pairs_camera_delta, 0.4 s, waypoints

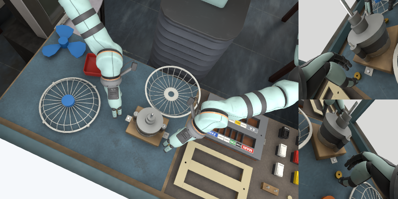R -117 29 743, -11 37 92, 9 93 -36, 32, tips 13 17 105, 20 62 105, 5 61 105. L 80 149 719, -11 36 92, 79 -54 31, 32, tips 13 -17 104, 20 -62 105, 5 -62 105. Base. Camera 756, 11 -36 -93

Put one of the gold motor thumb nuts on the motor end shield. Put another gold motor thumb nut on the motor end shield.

R: position x=-3 y=+13 z=+31 grip=+1 thumb thumb_x=+0 thumb_y=+0 thumb_z=+0 index index_x=+0 index_y=+0 index_z=+0 middle middle_x=+0 middle_y=+0 middle_z=+0 | L: position x=-4 y=+13 z=+31 rotation rx=-0.1 ry=+0.0 rz=+0.1 thumb thumb_x=+0 thumb_y=+0 thumb_z=+0 index index_x=+0 index_y=+0 index_z=+0 middle middle_x=+0 middle_y=+0 middle_z=+0 | base forward=+0 left=+0 turn_left=+0.0
